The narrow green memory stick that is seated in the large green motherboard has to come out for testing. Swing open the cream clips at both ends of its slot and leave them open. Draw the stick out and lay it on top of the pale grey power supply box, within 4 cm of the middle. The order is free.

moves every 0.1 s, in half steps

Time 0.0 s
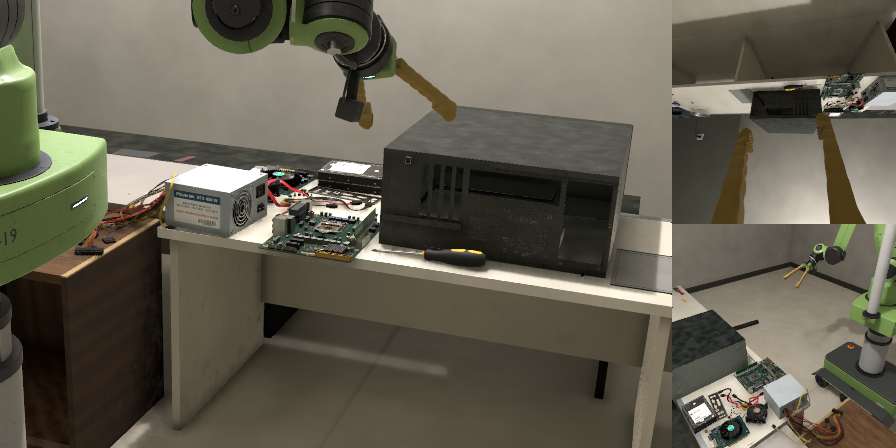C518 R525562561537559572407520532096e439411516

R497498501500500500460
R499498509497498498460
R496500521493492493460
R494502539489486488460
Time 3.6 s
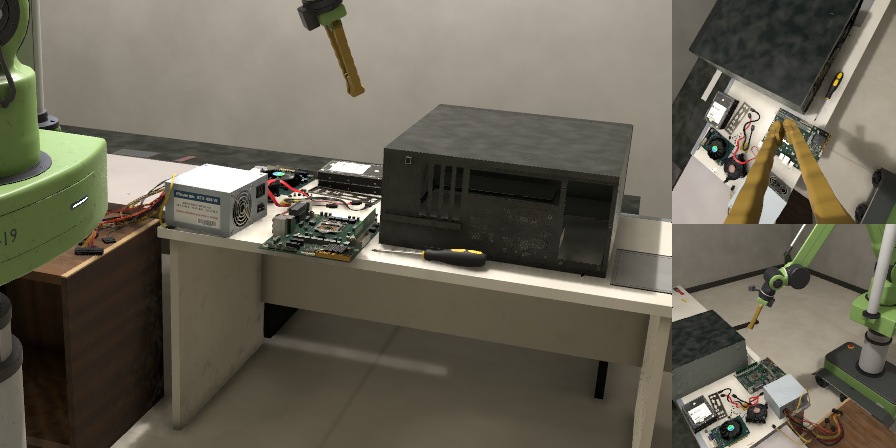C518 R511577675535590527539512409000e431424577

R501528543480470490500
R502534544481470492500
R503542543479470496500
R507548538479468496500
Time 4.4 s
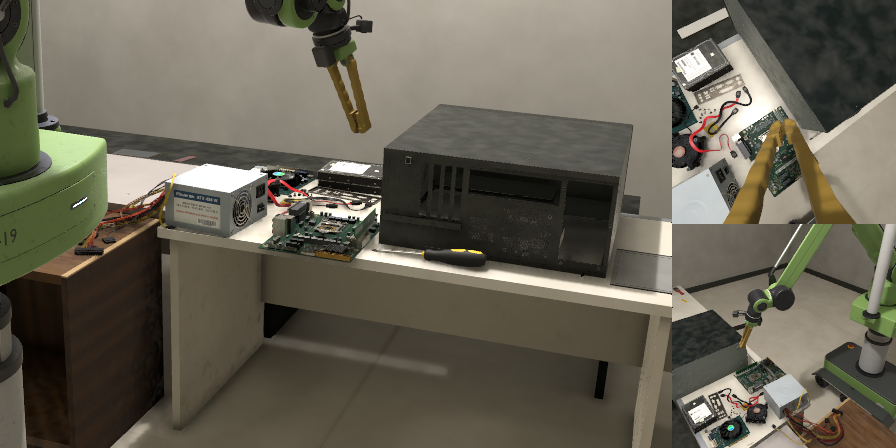C518 R515598689533593515576483438000e440443597

R516564513479468496500
R516560513479470496500
R515554510481474497500
R511542509485480497500
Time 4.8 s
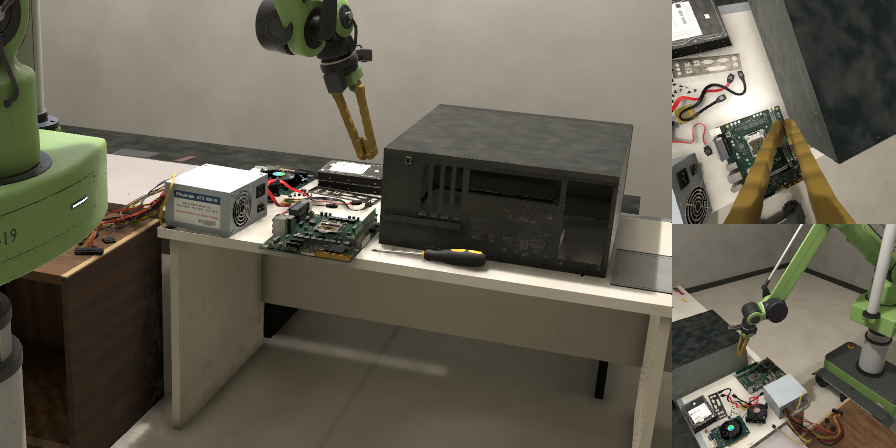C518 R518610691533594509586474456000e444455605

R507528504491486499500
R502514504496492499500
R500504500498496499500
hold
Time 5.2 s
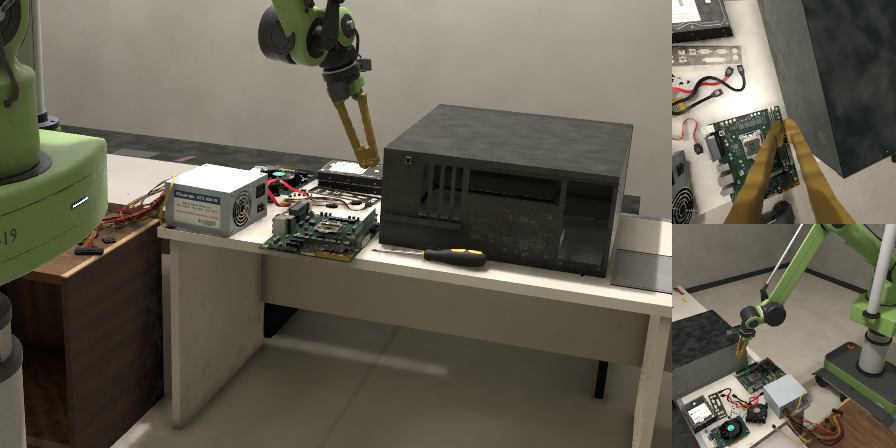C518 R519614692533594507589471464000e446459607

hold
R499500502
hold
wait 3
R497496501
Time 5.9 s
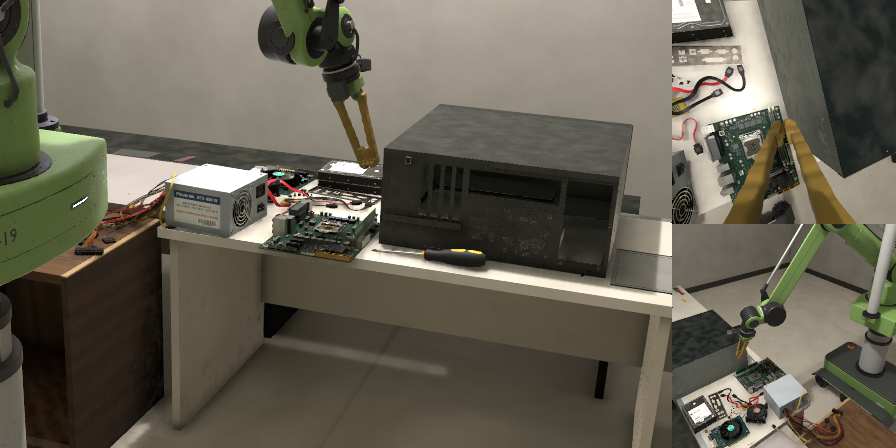C518 R519614692533594507589471464000e446459607

hold
hold
hold
R505514508
R510532514502500501500
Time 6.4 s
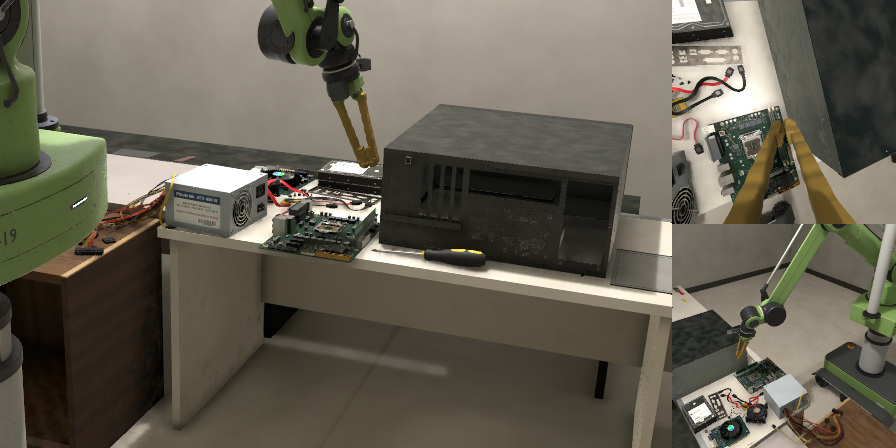C518 R519614692533594507589471464000e446459608

R512544518
R512544518502498501500
R512546518502498501500
R514544516503498502500
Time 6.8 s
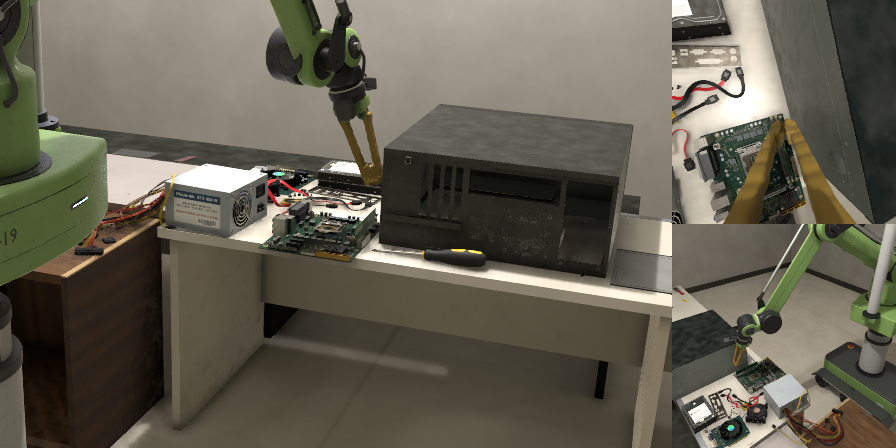C518 R522623696532594508589473465000e449468612

R515546517
R515544517503500502500
R511538517
R508532513
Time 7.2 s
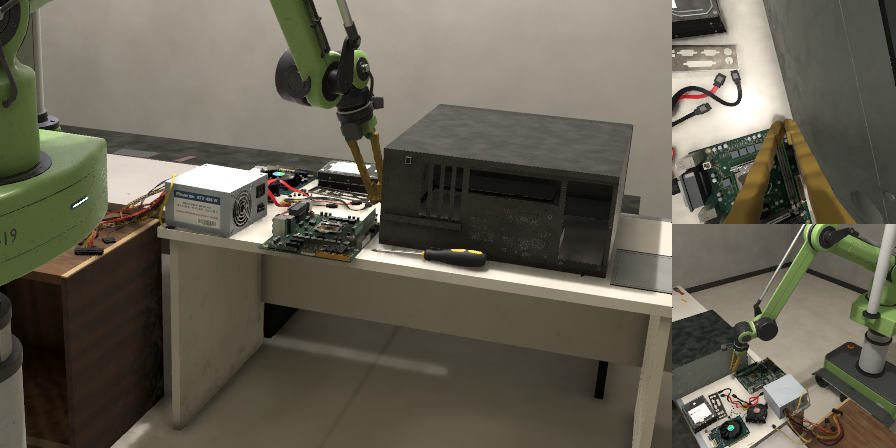C518 R526634700531595510590475464000e453478615

R503524507
R500518500
R498512499
R499510502
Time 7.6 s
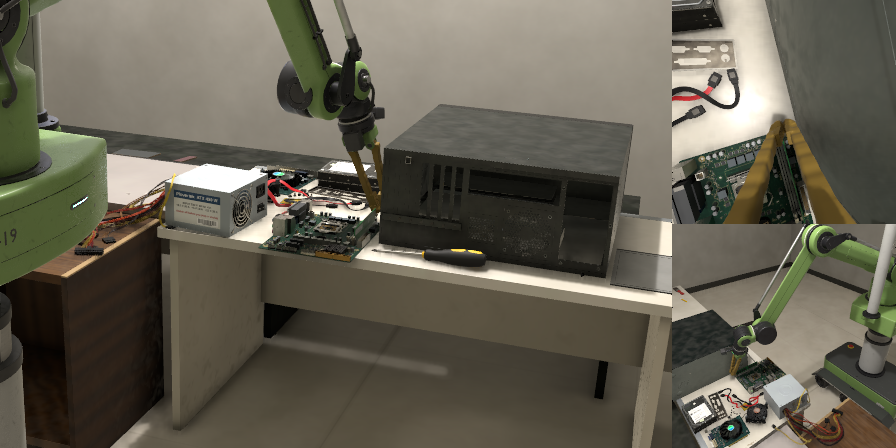C518 R526639701531595511590475464000e454482616

R499506504
R502508508
R502508508
R502504508
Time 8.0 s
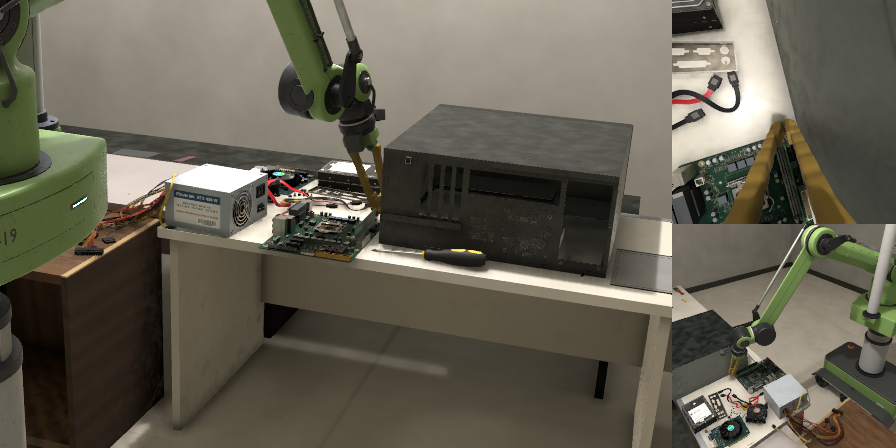C518 R527640702531595511590475464000e454483617

R501484506
R498464499
R492458483497498501500
R485468461492498502500
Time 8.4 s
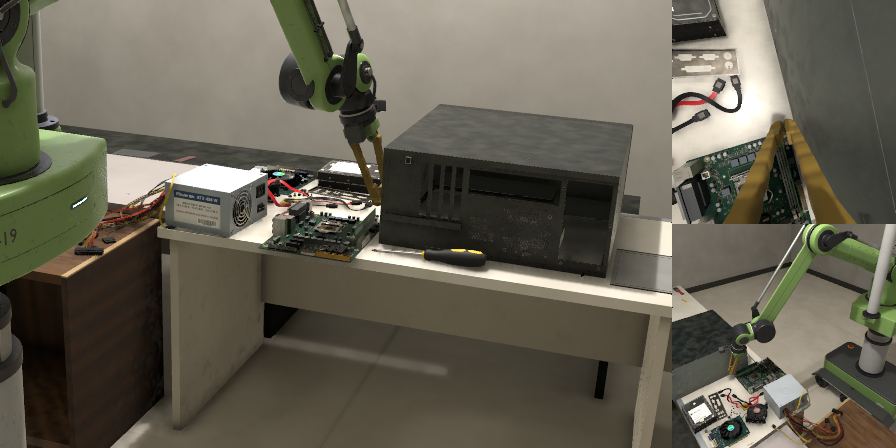C518 R527634701530595510590475465000e453479615

R476480434487500501500
R470492414483502501500
R467498404480502501500
R466498402477500502500
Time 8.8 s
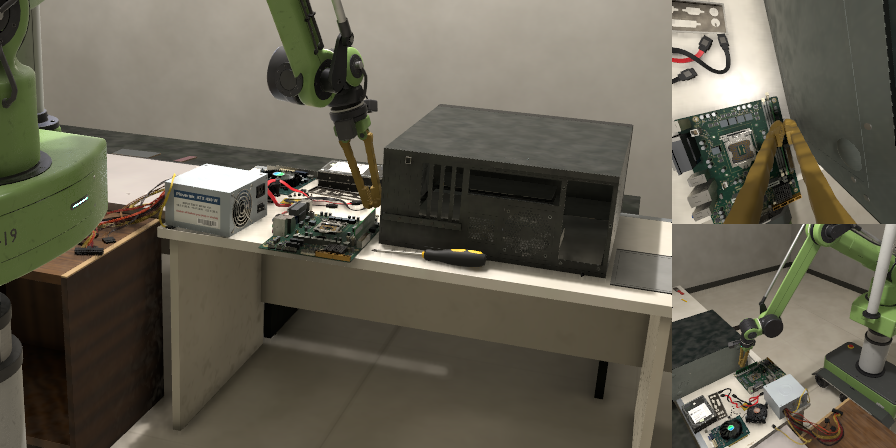C518 R521632684530595500590472468000e452471612

R467496404476500504500
R468498410479502503500
R472502425482502502500
R479506444484500502500
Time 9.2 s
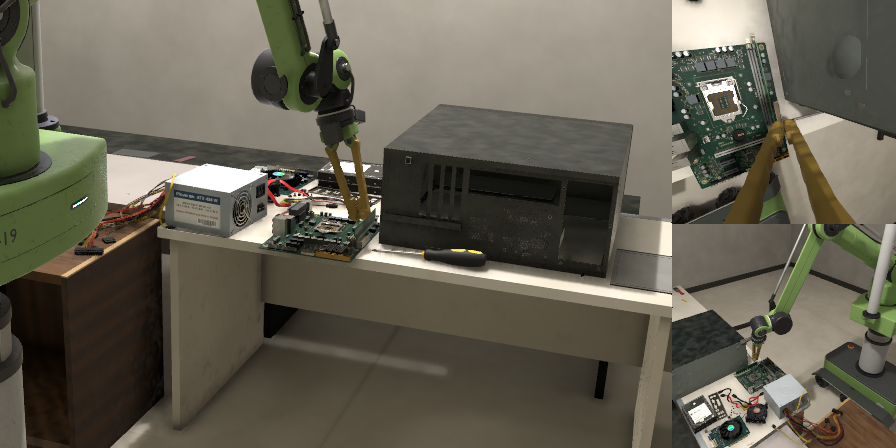C518 R515632665528595486591469472000e451466609

R488520471
R495530492
R499528502497502501500
R499520502
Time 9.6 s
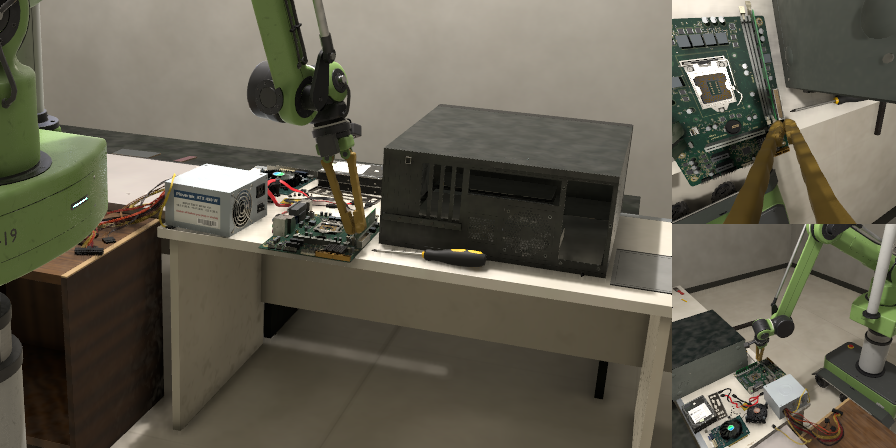C518 R513637661528594483591468473000e452470611

R499514502
R498510499
R498506496
R497508493
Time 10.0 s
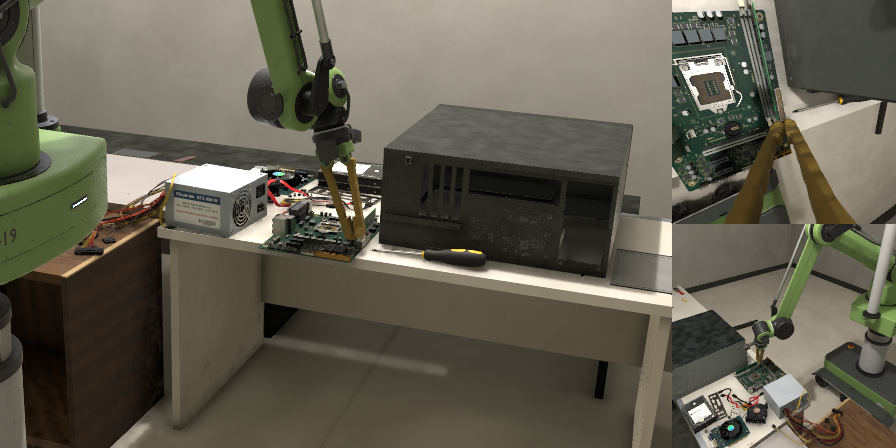C518 R513639661528594482591468473000e452471612

R495508492
R497506493
R498504496
hold
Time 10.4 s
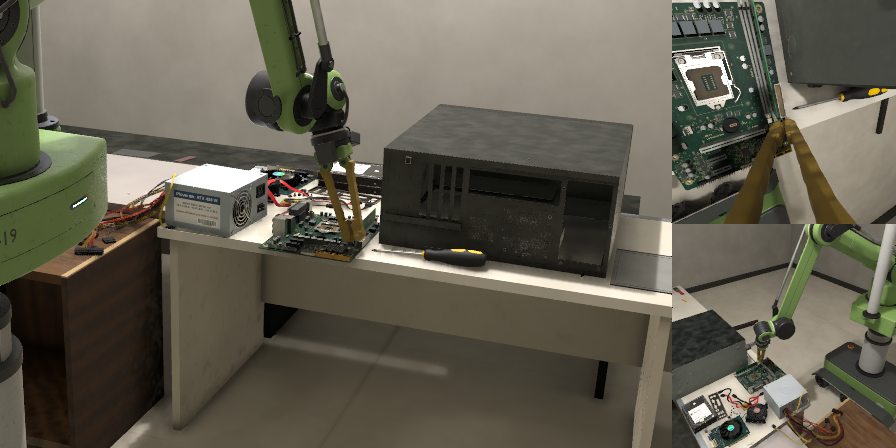C518 R513640659528594482591468473000e452471612

hold
hold
R500482500500500500510
R501462503500500500509
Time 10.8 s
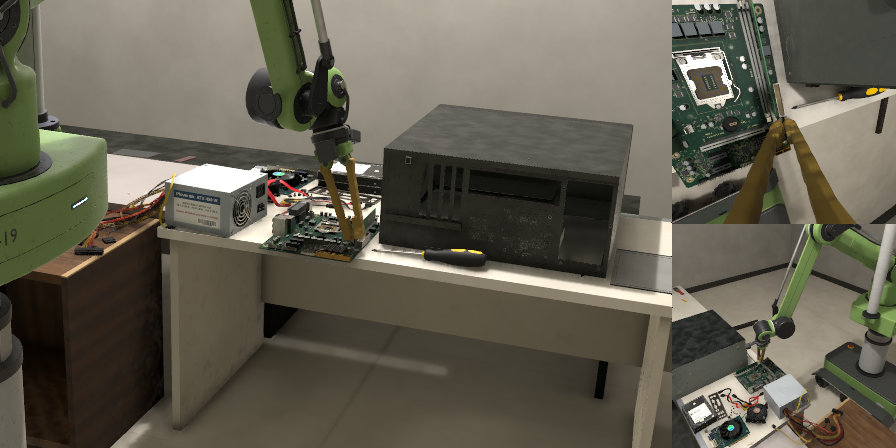C518 R513638659527594482591468473003e452470611

R501456513504500501500
R504466524511498502500
R508480539520498506500
R511492550528498509500
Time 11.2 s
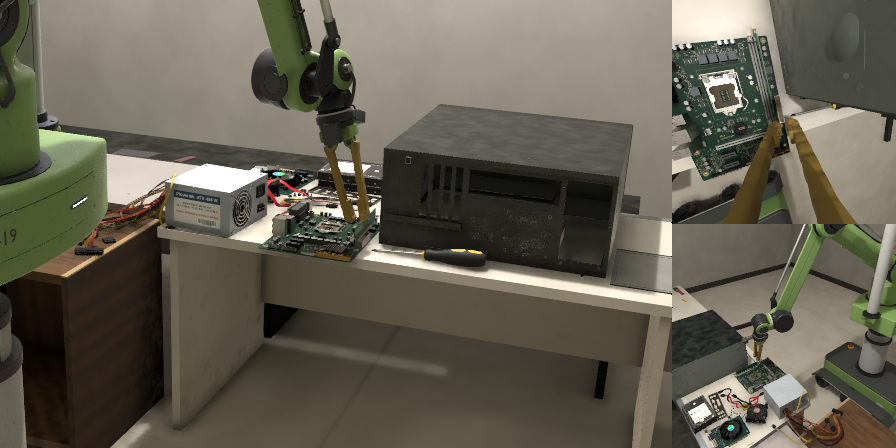C518 R514632666524597492592474470008e452464608

R513498556532498509500
R514496559533498507500
R511498553533498507500
R508500543529498507500
